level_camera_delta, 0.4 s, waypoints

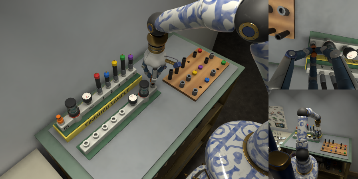R 74 666 618, -1 100 1, -89 0 -46, 9, tips 0 -10 146, 11 7 145, -12 7 146. Base. Camera 770, -1 77 64, 100 1 0

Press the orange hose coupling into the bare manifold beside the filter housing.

R503506501497500504499t500519489i476487483m524486483
